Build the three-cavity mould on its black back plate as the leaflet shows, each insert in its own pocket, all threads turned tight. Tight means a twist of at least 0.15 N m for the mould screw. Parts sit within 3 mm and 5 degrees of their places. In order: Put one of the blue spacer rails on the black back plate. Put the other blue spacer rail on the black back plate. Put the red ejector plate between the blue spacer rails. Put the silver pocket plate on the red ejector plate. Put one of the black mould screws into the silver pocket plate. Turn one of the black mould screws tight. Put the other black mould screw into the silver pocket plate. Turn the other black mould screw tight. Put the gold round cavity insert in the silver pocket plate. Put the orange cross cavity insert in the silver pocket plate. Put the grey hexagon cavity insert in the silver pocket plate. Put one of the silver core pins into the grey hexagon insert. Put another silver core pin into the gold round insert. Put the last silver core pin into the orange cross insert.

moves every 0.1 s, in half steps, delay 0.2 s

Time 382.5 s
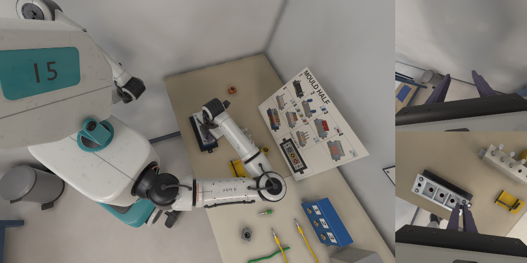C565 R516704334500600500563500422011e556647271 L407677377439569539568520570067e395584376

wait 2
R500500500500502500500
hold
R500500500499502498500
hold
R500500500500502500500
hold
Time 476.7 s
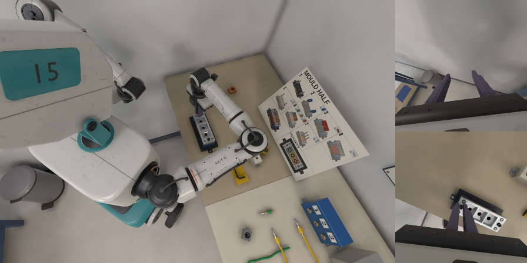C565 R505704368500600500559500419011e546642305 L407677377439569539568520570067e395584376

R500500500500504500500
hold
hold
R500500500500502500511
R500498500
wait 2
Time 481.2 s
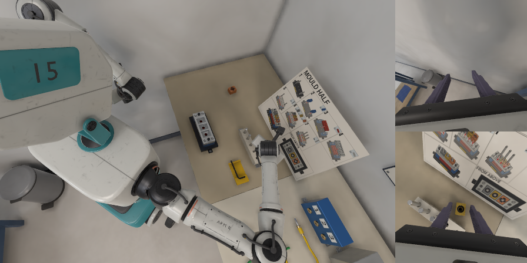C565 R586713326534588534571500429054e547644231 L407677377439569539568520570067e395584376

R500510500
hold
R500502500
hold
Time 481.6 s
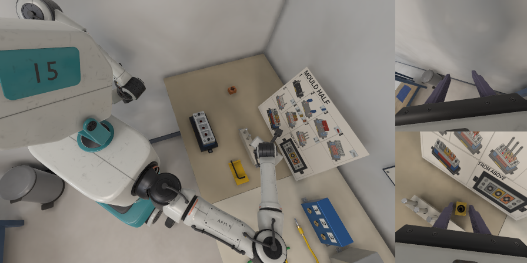C565 R586717326534588533571500429032e548644231 L407677377439569539568520570067e395584376

hold
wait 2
R500484500
R498466501
R496440505
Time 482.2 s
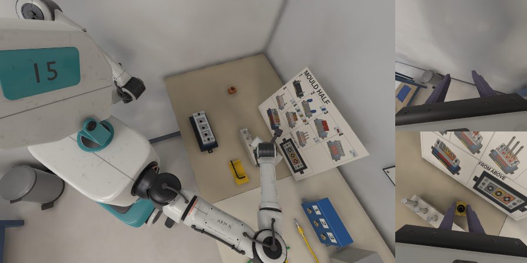C565 R586716326534588533571500429031e547644231 L407677377439569539568520570067e395584376

R489422506502502499500
R475410509500504500500
R459406513500506500500
R444412518500510500500
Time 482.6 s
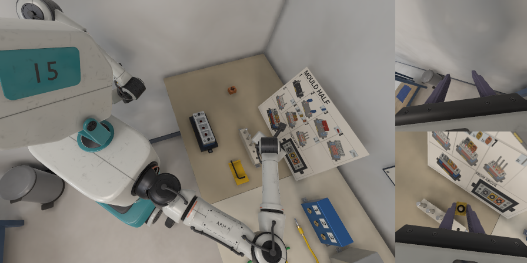C565 R582698327534588533569500428031e547643230 L407677377439569539568520570067e395584376

R434422524500512500500
R422436528500514500500e521482552 Le500498500
R414448530500516500500
R408456531500516500500
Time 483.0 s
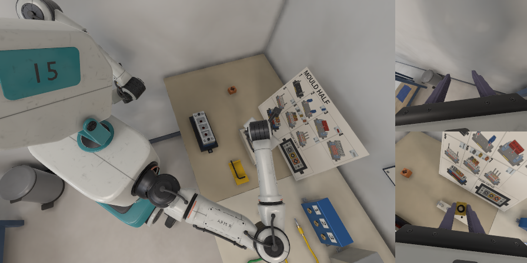C565 R567682332538588529562500421031e551641239 L407677377439569539568520570067e395584376

R404470533500516500500
R402480534500518500500
R398490534500518500500e509472611
R398502534501518502500e495460614
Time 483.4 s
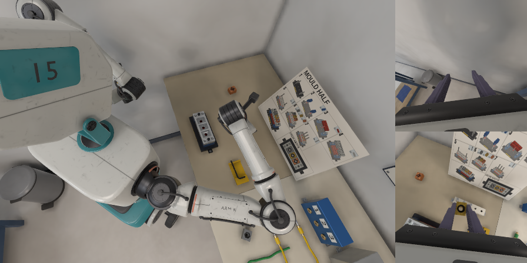C565 R546676339541588524551499414031e556636258 L407677377439569539568520570067e395584376

R401512535501516502500e483446609
R404524533500516500500e473434603
R407536529500516500500e460436603
R418556525501514502500e457460593
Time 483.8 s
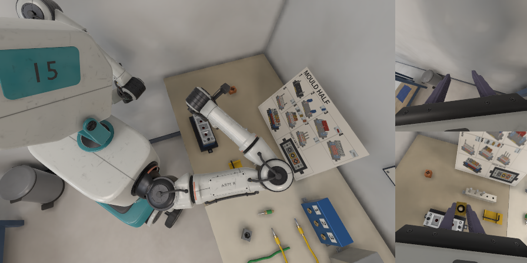C565 R527679346544588519541499409031e552624283 L407677377439569539568520570067e395584376

R434570521501512502500e466492581
R459568513501508502500
R480558506
R494538501
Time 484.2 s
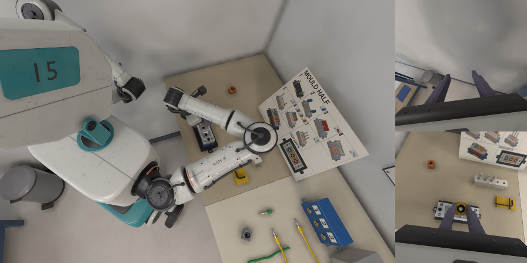C565 R512693351546588515532499405031e544621302 L407677377439569539568520570067e395584376

R498518501
R500506500
R500502500
hold
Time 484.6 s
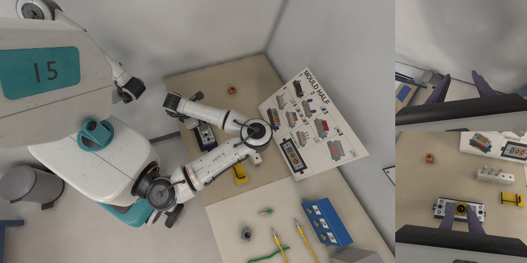C565 R512699351545588515532500405031e545624303 L407677377439569539568520570067e395584376

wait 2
R499500498
R501504497
R501506497500502500500
R500508500
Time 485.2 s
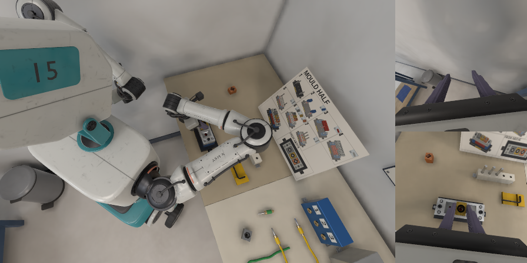C565 R512699351545588515532500405031e545625303 L407677377439569539568520570067e395584376

R498510501
R498510501
R500510500
R500510500
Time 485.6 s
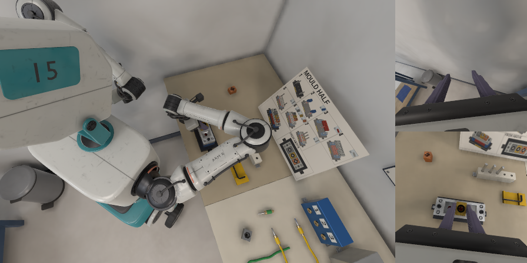C565 R512701351545588515531500405031e545626304 L407677377439569539568520570067e395584376

R500510500
R499510498
R499508498
hold
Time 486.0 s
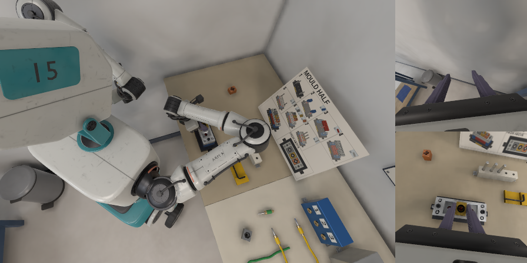C565 R512703351546588515531500405031e545627305 L407677377439569539568520570067e395584376

R500500500500500500500
hold
hold
hold
hold
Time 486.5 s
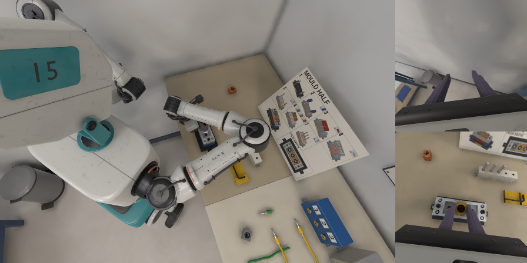C565 R512703351546588515531500405031e545627305 L407677377439569539568520570067e395584376

hold
R500500500500500500510
hold
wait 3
R499500498
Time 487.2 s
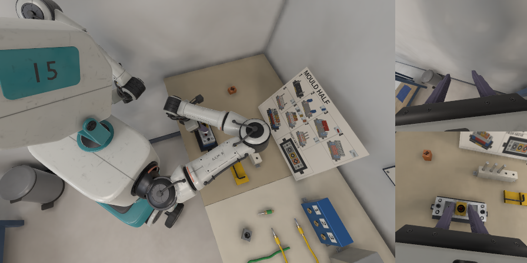C565 R512703351546588515531500405041e545627305 L407677377439569539568520570067e395584376

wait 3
R500478500
R502460504500498500520
R511466517500488500500
R520482530500478500500
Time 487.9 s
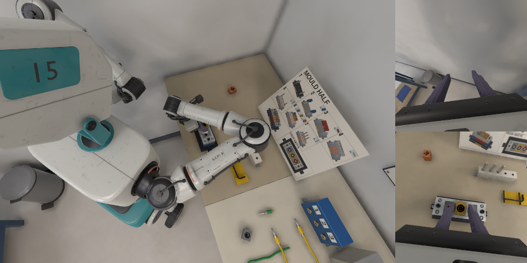C565 R512699351545588515532500405041e545625304 L407677377439569539568520570067e395584376

R525492543501470497500
R528496548503466496500
R528498548503464496500
R528500548504464498500
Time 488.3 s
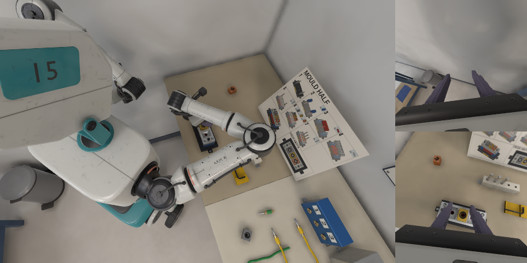C565 R517696360542587525551500414061e547625298 L407677377439569539568520570067e395584376

R528500548502464499500
R528500548502464499500e513504468
R528500548504464498500
R529500550505464497500
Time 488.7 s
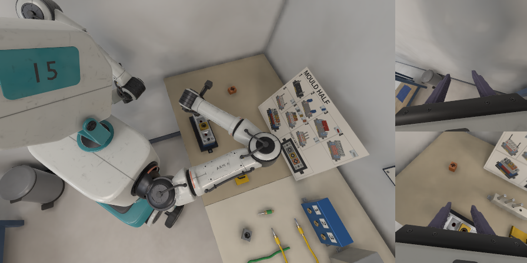C565 R523696370535586537573500431061e551627291 L407677377439569539568520570067e395584376

R531502549504464498500
R530502548504464498500
R528502548504464500500
R528502548504464500500
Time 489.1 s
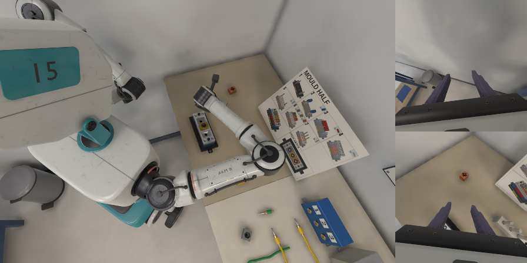C565 R529697380526585546587500451061e553630286 L407677377439569539568520570067e395584376

R528504548504464498500e503508494
R531504549505464497500e502508499
R528504548504464500500e500510504
R528506548504464500500
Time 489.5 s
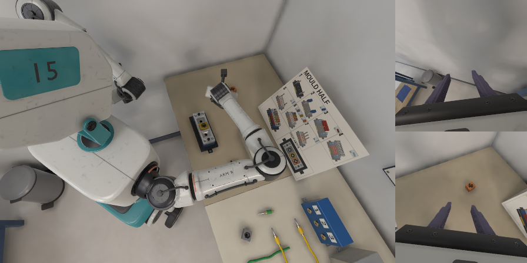C565 R536697391513584553597500476061e553632285 L407677377439569539568520570067e395584376

R529506550504464500500
R528508548504464500500
R528510548504464500500
R529512550504464500500
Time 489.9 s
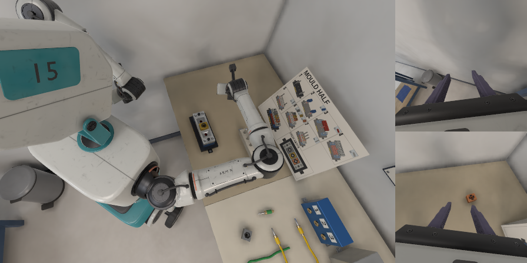C565 R542699402497582557600501504061e553637290 L407677377439569539568520570067e395584376

R531516549504464498500
R530520548504464498500
R522528538504472500500
R516532526504482500500
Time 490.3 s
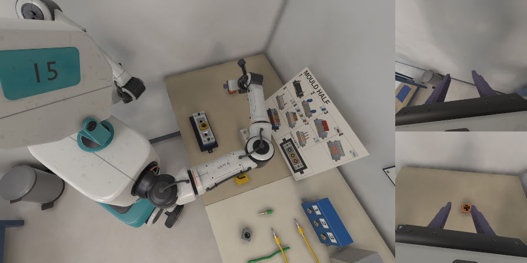C565 R549702412481581556595501531061e547645303 L407677377439569539568520570067e395584376

R511526512
R506516503501498497500
R502508499
R500506500
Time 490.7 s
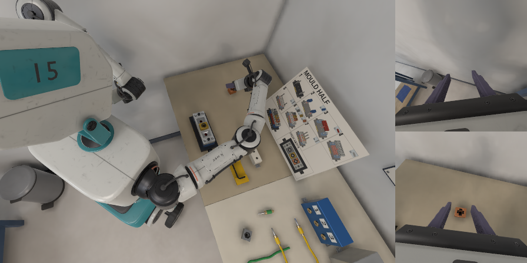C565 R551708417474580554591501542061e543649310 L407677377439569539568520570067e395584376

hold
hold
hold
R502506499
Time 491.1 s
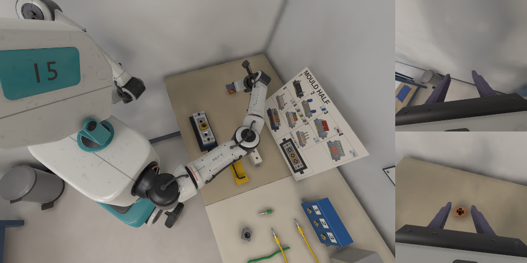C565 R551709417474580554591500542061e543649310 L407677377439569539568520570067e395584376

R504514498
R503518496
R501518497500502500500
R502522499
R500526500500500500466
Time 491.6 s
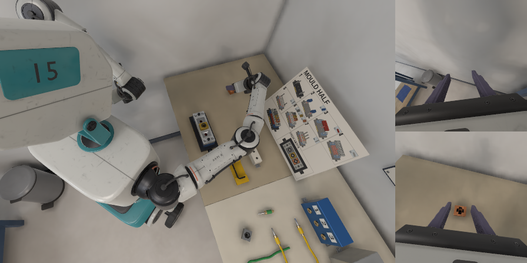C565 R552712417475580555591500542061e543651309 L407677377439569539568520570067e395584376

R500520500
R500510500
R500504500
hold
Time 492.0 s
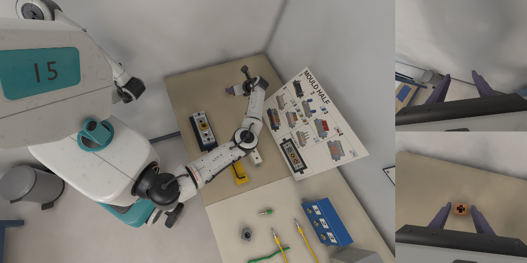C565 R552716417475580555591500542061e543653310 L407677377439569539568520570067e395584376

hold
hold
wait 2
R500484500
R499464498
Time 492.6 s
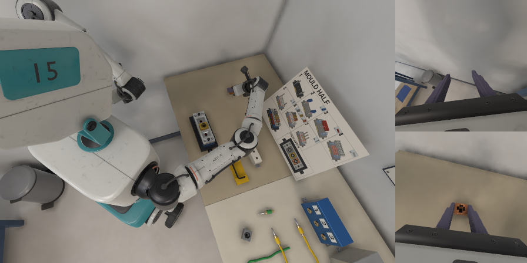C565 R552717417475580555591500542039e543653310 L407677377439569539568520570067e395584376

R495436496
R488420490
R474410477500498500500
R461410464
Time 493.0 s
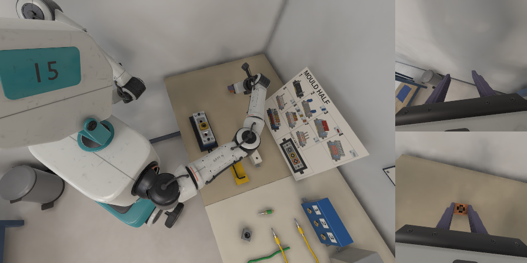C565 R551705415475580555591500541039e545647307 L407677377439569539568520570067e395584376

R447420451500496500500
R432436441501494502500e527462436
R423456432501494502500
R421472429
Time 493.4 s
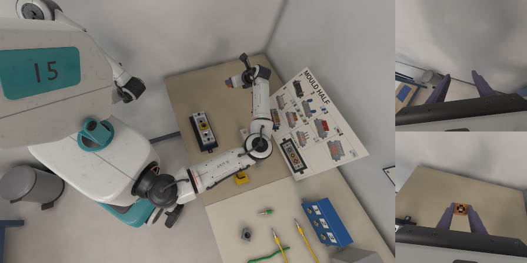C565 R539688405474580554590499543039e551638294 L407677377439569539568520570067e395584376

R430486437499496503500
R443496449499494503500
R458502464
R471504475
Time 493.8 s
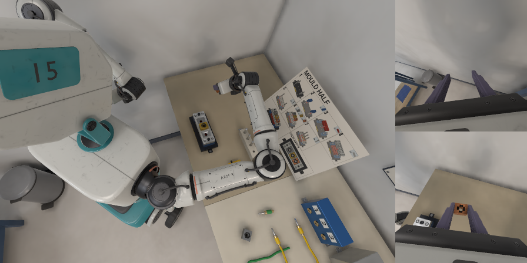C565 R526684393473580554589500546039e555636282 L407677377439569539568520570067e395584376

R484504486
R492502493
hold
hold
